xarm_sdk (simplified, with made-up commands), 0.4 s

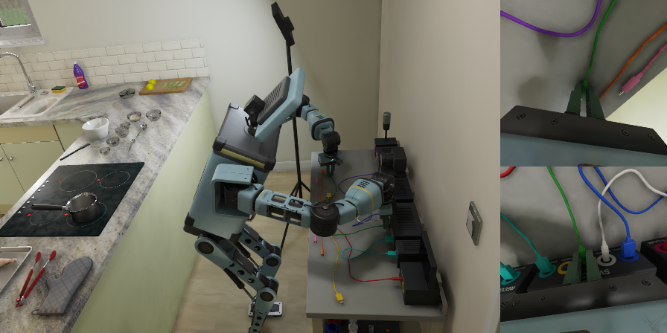R 619 -137 50, 9 0 -100, 0 100 0, 11. L 405 292 17, -5 14 -99, -96 -27 1, 10. Base. Camera 411 -1521 1239, -18 83 -53, 98 14 -13
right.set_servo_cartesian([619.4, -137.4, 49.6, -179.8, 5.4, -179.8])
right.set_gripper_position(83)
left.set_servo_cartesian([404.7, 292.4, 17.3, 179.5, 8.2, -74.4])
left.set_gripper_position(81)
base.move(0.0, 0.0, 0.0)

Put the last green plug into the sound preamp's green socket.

right.set_servo_cartesian([609.0, -137.8, 44.4, -179.9, 5.9, -179.8])
right.set_gripper_position(0)
left.set_servo_cartesian([404.1, 292.3, 15.9, 179.5, 8.1, -74.4])
left.set_gripper_position(0)
base.move(-0.7, -0.1, 0.0)
